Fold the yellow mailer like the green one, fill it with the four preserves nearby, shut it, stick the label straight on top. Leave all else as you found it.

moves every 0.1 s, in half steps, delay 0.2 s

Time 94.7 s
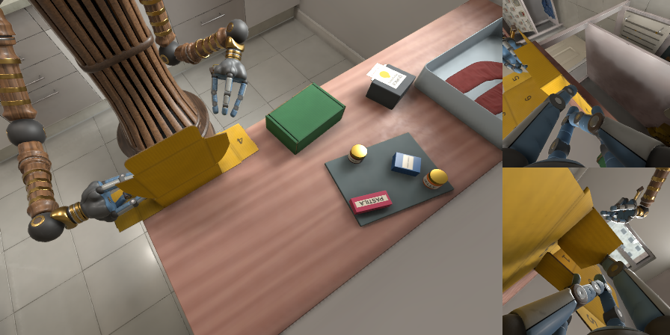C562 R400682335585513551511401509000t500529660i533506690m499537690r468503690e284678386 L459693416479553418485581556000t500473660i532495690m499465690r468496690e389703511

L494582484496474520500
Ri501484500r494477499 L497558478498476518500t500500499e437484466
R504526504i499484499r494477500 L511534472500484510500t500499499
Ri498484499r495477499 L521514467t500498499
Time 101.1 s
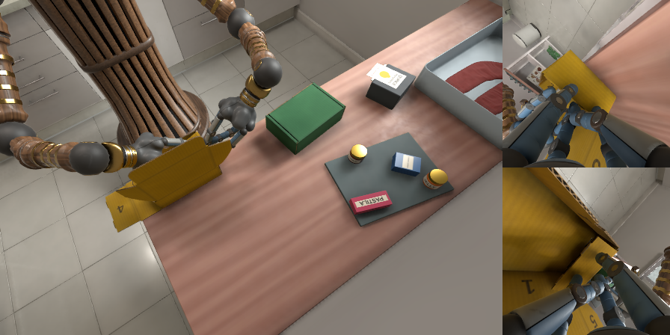C562 R431682359552573544567433533000t500529660i532505689m499537690r469507689e301658366 L455681369433560457550580533000t500475660i532497690m499470688r468495689e473664496

R516540514496500504500e518500502 L500506504488498518500i501498500m500494500r500502501
R520530518496500504500m500497500r500499500 Lm500491501
R522514517496500504500m500497500r500501500 L494498498t500499499m500498501
R524506519m500497500 L488500496t500498499i501497500m500498501r499500500
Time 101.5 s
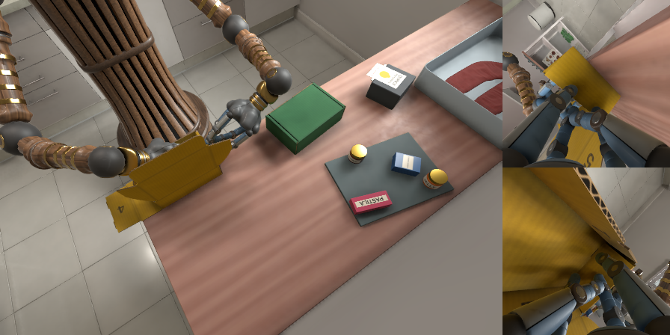C562 R434691360549576542568436535000t500528661i532505689m499532689r468502690e303658367 L456682369425546452538589526000t500474660i531496689m499464688r467496690e469669498

R525500521t500501499m500501500 L484502494t500499500i501495500m500499501e504494494
R525498521t500501499m500505501 L480506492t500499500i502494500m500502501e502496492
R518502518t500500499m500507501 L480516492t500497499i502493500m500503500r500497499
R508506512t500499500m500507501 L482526492t500498499i503492500m500505500r501497499
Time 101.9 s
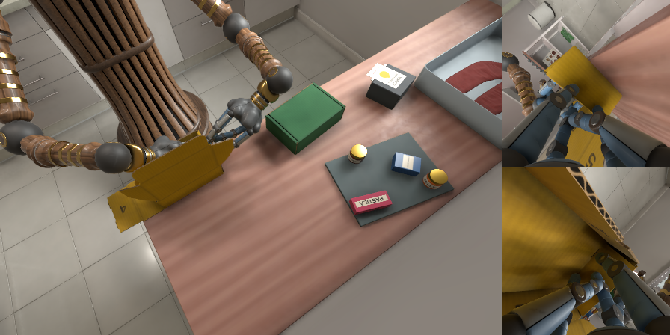C562 R437690362549577542569437535000t500526662i532505689m499528688r468503690e306657367 L457681369426546452538589526000t500473659i530498689m499461690r467498690e470668498

R504510510t500498500m500509502 L482530492t500499500i503495501m500501500
R504512508t500500499m501512503 L482530492i503497501m500502500r500500501
R502508508t500500498m501514504 L484524494t500499499i504498501m500504500r502501500
R502506506t500501498 L484522494t500498499i507499502m500505499r500501500
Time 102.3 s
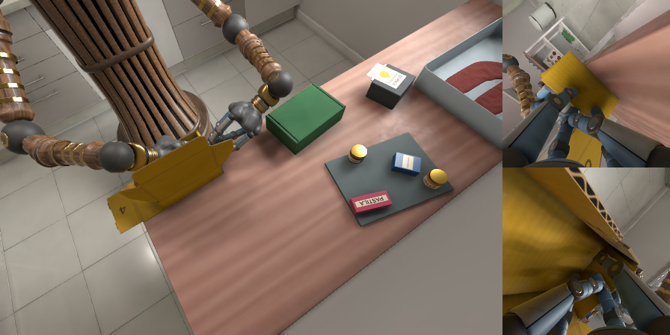C562 R437692363549577542569437535000t500525661i532505689m499528687r468503690e307658368 L457685369425545452538589525000t500471659i528492688m499459691r468496689e469669498

R500506504m501515504 L484522494i507500502m500509498
R498506504m501514504 Li507502502m500511498
Rt500501499r499500500 L482518494i505502501m499520496
Rt500501499r499498500 L482516494504500494500i503502500m499522496
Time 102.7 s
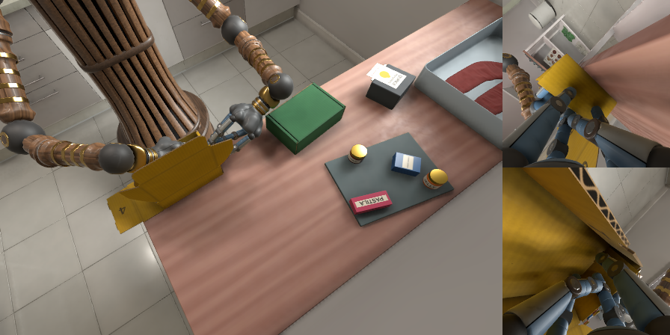C562 R437693362549577542569437536000t500525660i532505689m499530688r468505690e306659368 L457687369424544451536590524000t500470659i531492690m500454692r469496689e468671498

Rm500509503 Li504502500m499525495
Rm501508502r500497500 Li505501501m499526495
Rt500501499m501506502r500496500 Li504501501m499527494
R500498504m501508502r501496500 Lm499527494
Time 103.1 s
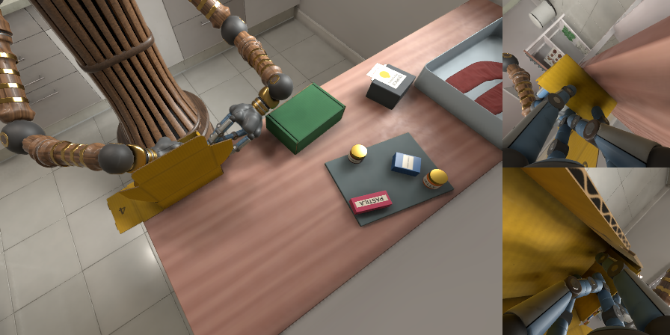C562 R436693362549577541569437536000t500524661i532505689m499530689r467506690e306659368 L457687369424543451536590524000t500469658i533494689m499455692r468496689e467671498

R492488496t500501498m501509502r501496500 Lm499528493
R482472486502498500500m501509501r501495500 L484516494i503500500m499529493
R467454477502498498500m501508500r500499500 L486510494i502500500m499531492
R455444469504500496500t500502499m500502499r500501500 L488502494i500499500m499532492
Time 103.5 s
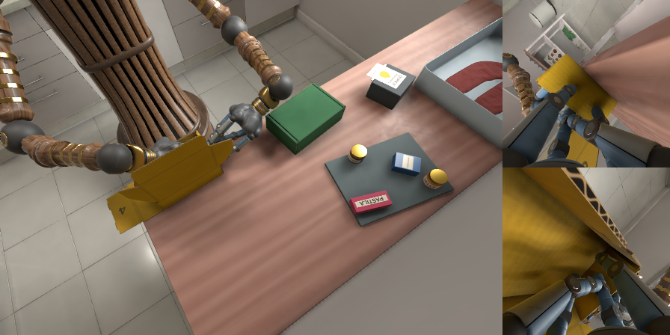C562 R435690361548577542569437536000t500524660i532505689m499536690r468502690e305658367 L456687369424543451536590523000t500470658i534495690m499455692r468496689e467671498

R443440465504500492500t500502500m500498499r500502500e460488487 L492496496506498494500t500501501m499533491
R437442460502500490500t500503499m499496499e450490489 L494494498m499534490
R431450456498500488500m499498500r500501500 L496496498i498497500m499534489
R427462454494500486500t500502499m500497500 Lt500499499i497496500r500497500
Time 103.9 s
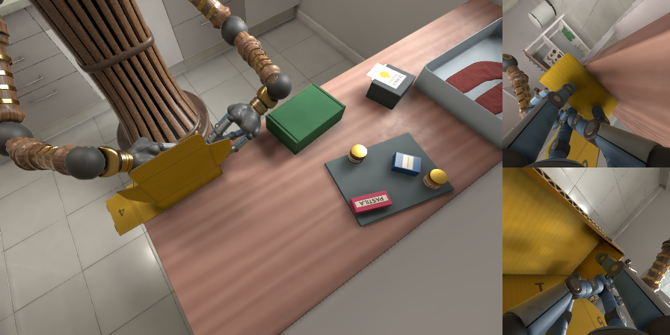C562 R423678353552574543566433535000t500526659i532505689m500536689r468503690e295656365 L455685368425544451537590525000t500471660i535497690m499462691r468499689e468671498

R425474450494500486500t500499502m500498500 L496502500i497496499m499533489r500496500
R425486448496498488500t500501500m500499500e450504507 Lt500501500i499495500m499533488r499495500
R423496444498498492500m500499500e456496503 Lt500500499i501495500
R421502440m500498500e462494501 Li500495500m499533487r499494501
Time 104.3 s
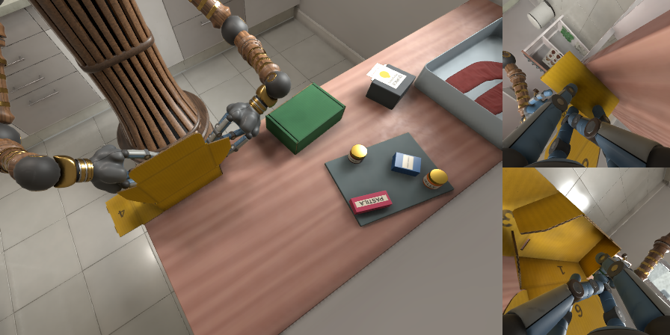C562 R407671341560570540558428538000t500527660i532505689m499535689r468503690e283658367 L455685368425545451538589525000t500471660i533497690m499464691r468499689e468670498

R427506444502500500500m500498500e470492499 Lt500501500i500494499m499533487r500494500
R437514454502500500500t500502499e476494499 Lt500497497i498494499m499533487r499493500
R449544465e482506508 Lt500498498i500495499r497492500
R465570477t500501499e492520516 Lt500499499m499533487r498492500
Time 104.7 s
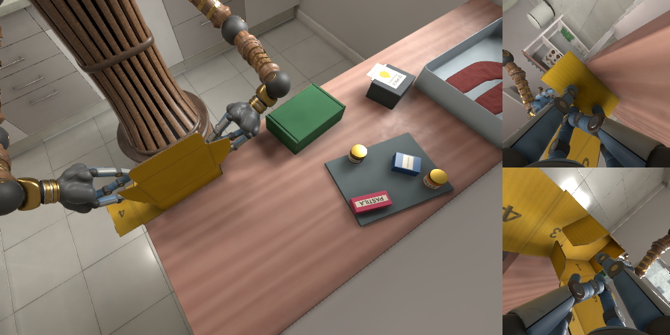C562 R391673329561568540557427537000t500528660i532505689m499536690r468503690e274657367 L455684368426545451537589526000t500472660i530495689m499466690r469499690e468670498

R494572498t500501499m500498500e506524518 Lt500499498i504497500
R522558517e516522516 Li506498500m499533486r498492500
R545538531500500500500e524518511 Lt500500499i507498500
R557520539500500498500m500495499e528516507 Li508498500m499534486r497491500
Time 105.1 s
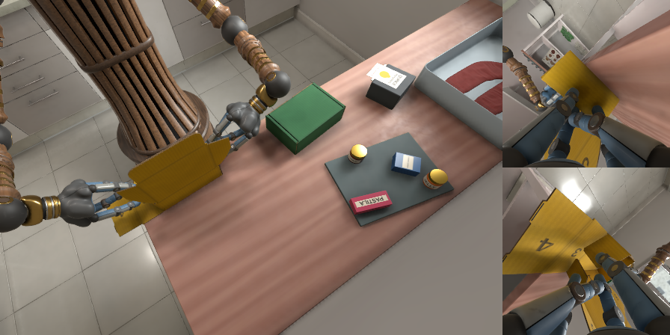C562 R389688327561568541557426537000t500528660i532505689m499537691r468503690e274662371 L455684368426545451537589526000t500472659i526493688m499466689r469498689e468670498

R563512540502500494500t500501499e530516509 Li509499500m499531488
R563510542504500492500 Lt500500499i507501500
R565512544506502490500t500501499 Lt500500499i504503501m500527488r498497501
R561506541508502488500t500501499i502504500m501495499 Li499503501
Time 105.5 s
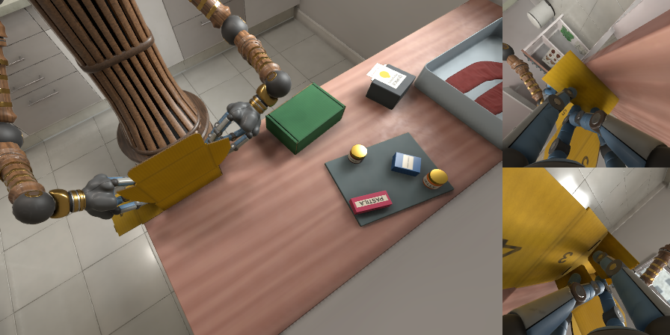C562 R402691336563565543554424536000t500528660i531503689m498537691r468503690e281666373 L456684368425545451537589525000t500474660i532492688m499471688r467491689e468670498

R555504537506502490500 Lt500500499i499502501m500527489r499500500
R549502533 Lm500526489r501501500
R543500531500500498500t500500501i502501501r499501500e522500497 Lt500501500m500525489
R537498527i501500501 Lt500499500r496502501
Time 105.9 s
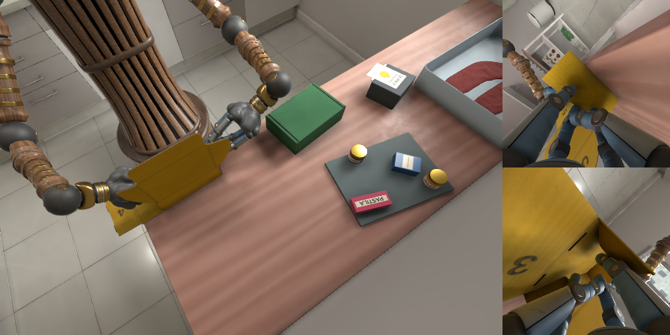C562 R414692343567559544549419532000t500528660i531507689m499537690r469503690e286670376 L456684368425545451537589525000t500475660i533495690m499472688r468491690e468670498

R520500514t500501499i501500501 Lt500500501m500524490r495503501
R500500502m500496499 Lt500499500m500522491r497504500
R472498483i499499500 Lt500501500m500520491r496503501
R445496467i495499499 Lm500519492r497502500
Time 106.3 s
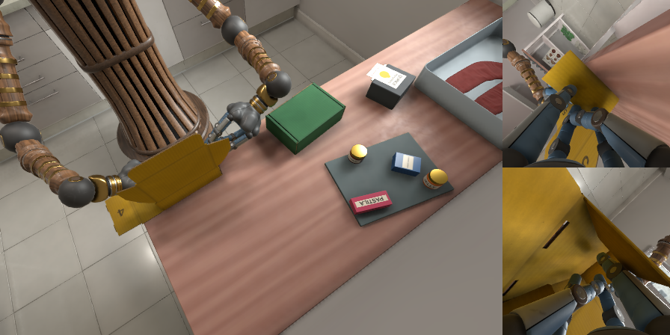C562 R420693347567559545549419533000t500528660i534507690m499536690r468504690e289670377 L456684368425544451537590525000t500475660i532495690m499472687r468494690e468670498

R431494458498500504500t500500499i494499498m501497499r499500500 Lm500518493r497501500
R425492452494500508500i495499498m501498499e466476481 Lm500515494r498500500
R419486448492500512500t500498501i505499500e461466475 Lm500514495r501500500
R413480450492502514500t500501499i506499501e459468477 L496504502m500512495
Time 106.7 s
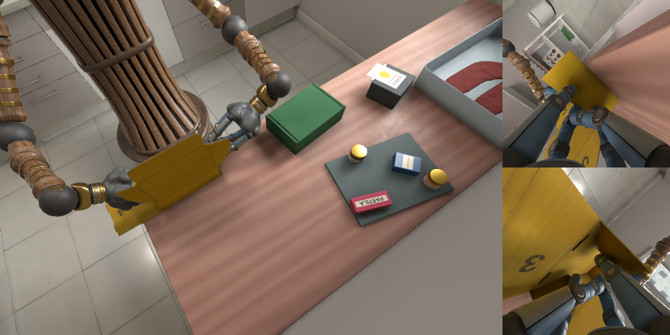C562 R406692338566561543551421534000t500528660i526506688m499535690r468504689e282668375 L456684368425544451537590525000t500476660i532495690m499472687r466496690e468670498

R411476464496514508500t500503498m500502501 L500486504m500511496
R413476478500528500500r500499500 L500464504504500494500m501509496
R420480490502532496500t500497503m501500501 L480440492508500486500m501497501e530466487
R428488498504532494500t500499501m501496500 L455430479515500476500m500488502
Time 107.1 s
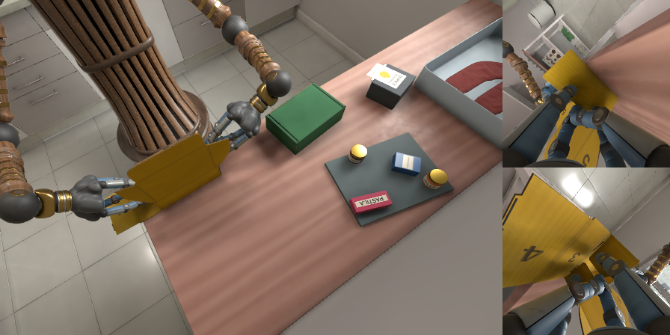C562 R387687329567566533559425530000t500529659i532505689m499538691r467504689e269669378 L456681368426546451538589526000t500476660i532495690m499473686r467496690e469669498

R438496506508534494500m500494499 L433444468519500472500m500486503
R444502515510534496500t500505496m500493498 L423466460519500470500t500499500m500494501
R449504527508532496500e484552586 L423488456519500470500t500498500m500495502e516442428
R451504535508532496500t500501499m500496499e496554594 L431502458519500470500t500497499m500496502e508440424
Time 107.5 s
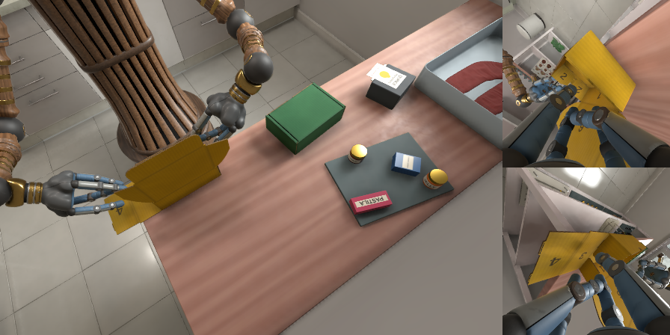C562 R372686329577562517561422510000t500527661i532505689m499537691r468503689e261680395 L443670362437567459555575537000t500476660i532495690m499462689r468496690e476658488

R455506539510532494500t500501499e514554602 L441520465519500470500t500497499m500498501e498448426
R459508539510530494500m500498499 L453534473517500472500m500502500e490458434
R463514539510526496500m500497499 L470542483513500478500t500502502m500505500e489474452
R467520539512522496500 L484546492508500484500t500500501m500505500
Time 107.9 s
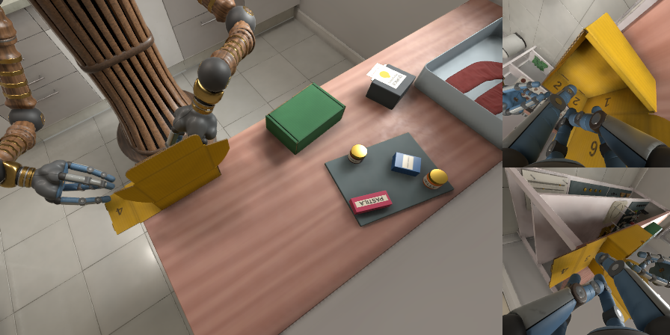C562 R362687336582557500557419489000t500528660i532505689m499536690r468503689e264693420 L430675353455584471570554547000t500473659i532495690m499459690r468496690e476646473

R471524537512518496500m500499500 L492546496506500490500m500505500
R477524531510516498500 L494542500504500494500t500497498m500505499
R485526524508516498500 L498536502t500497498m500502500
R487528522508516498500m500499500 L498532502t500497498m500503500
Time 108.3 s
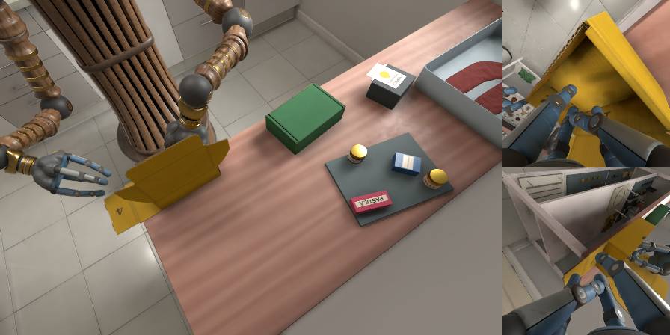C562 R355692343584554491551418474000t500529660i532505689m499537690r468503689e282702440 L428686352463590476574544550000t500473661i532495690m499464690r468496690e474646468

R490534520510518496500e601502554 L498530502
R496546514514522494500e579496552 L498528502t500499499m500505499
R504560506518524492500m500497500e559494551 L498520502t500498498m500504499
R510570498520526490500e541492547 L498512502r498502500
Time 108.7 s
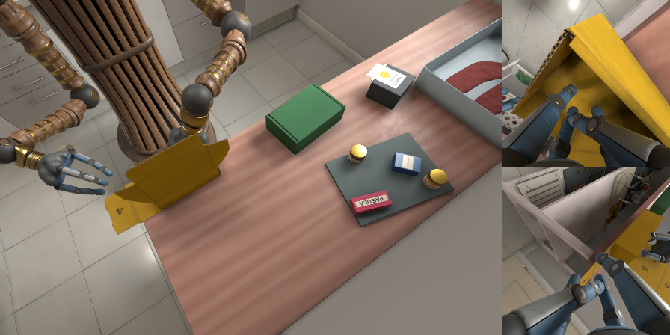C562 R353699346584551482541418460000t500529660i532505689m499538691r468503689e306702454 L428693352463590476574544550000t500472661i532495690m499463691r469495690e472649469

R512562498516522492500m500496499e521496538 Lt500499499m500504499
R506532500508510498500m500494499e506500516 Lm500504499r497504500
Li500502500r499505500
Lt500500499m500503499
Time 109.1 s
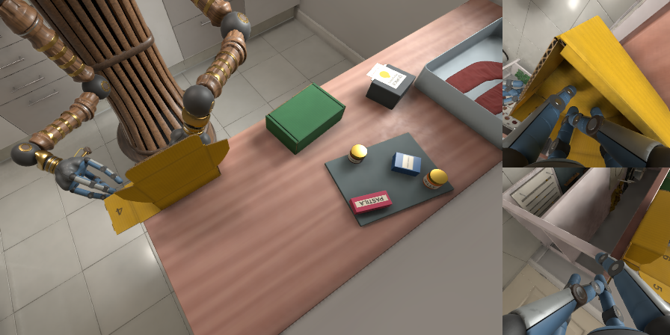C562 R355711345584548475529421446000t500528660i532505689m499537691r468503689e312701462 L428693352463589475574545550000t500472661i532493690m499464690r468493689e472650470

R500498500500500500500 Li500503500r500506500
R494486502496496502500m500497499 Lm500502499
R480458504488484508500 L496512500t500495495r501507500
R474436505482476512500t500501499m500496499 L496516500t500497498r502507500
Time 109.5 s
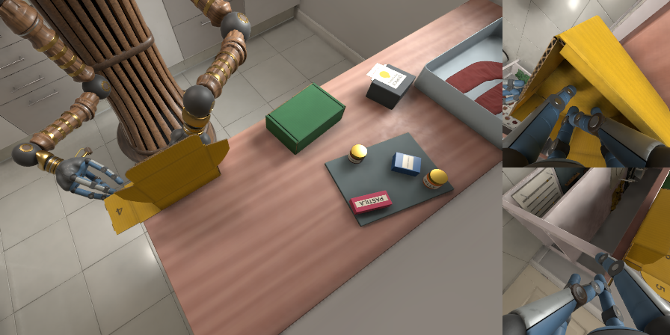C562 R354710345584549475530421447000t500528660i532505689m499538691r468503689e312701462 L428693352462589475574545550000t500473660i532493690m499465690r468494689e472650470

R482428500482472512500 L494518500i499504499r502508500
R500428498484472510500m500497499 Lr501509500
R518428494484472506500 Lt500501501
R532426489486472506500 L496520502t500500499i497504499r500509500
